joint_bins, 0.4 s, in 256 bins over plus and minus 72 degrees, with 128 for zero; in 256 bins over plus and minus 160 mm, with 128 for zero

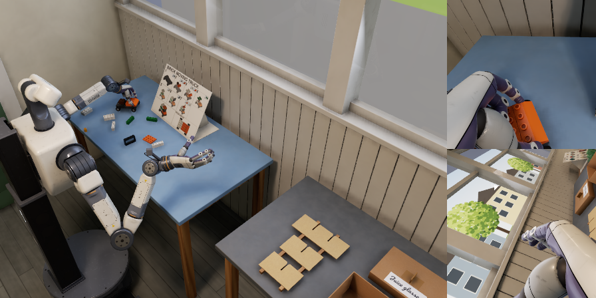R joints 1 28 22 137 -26 -52 141, 477 -472 367, 93 -2 36, -2 -100 1, 96, tips 15 -12 123, 21 106 124, 4 106 125, -13 107 122, -28 104 102. L joints 38 43 -20 79 33 -67 55, 681 434 53, 23 -27 -94, -76 -65 0, 39, tips 17 -10 124, 17 -81 125, 7 -45 63, -10 -43 56, -22 -41 51. Torso joints 578. Base. Camera -289 -1476 1410, 51 57 -65, 74 -67 -2

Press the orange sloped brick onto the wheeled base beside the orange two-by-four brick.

127 128 129 129 129 128 128 255 128 128 128 128 128 128 128 128 128 128 128 128 128 128 128 129 129 129 132 129 124 129 106 127 160 135 126 98 136 128 128 128 128 128 128 128 128 128 128 128 128 128
